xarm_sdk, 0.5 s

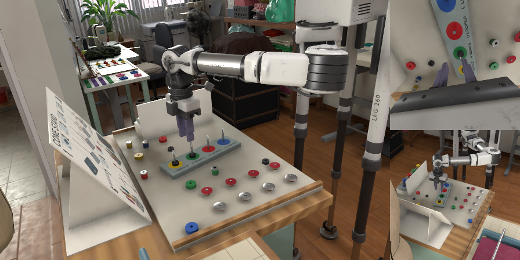R 694 -69 96, 0 0 -100, -7 100 0, 32. Base. Camera 1040 666 501, -41 -80 -44, -86 50 -10
arm.set_servo_cartesian([693.5, -68.6, 96.2, 179.9, 0.3, -176.3])
arm.set_gripper_position(249)
base.move(0.0, 0.0, 0.0)

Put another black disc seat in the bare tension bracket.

arm.set_servo_cartesian([712.6, -150.4, 54.8, 180.3, 0.0, -174.4])
base.move(-0.1, 0.1, 0.0)
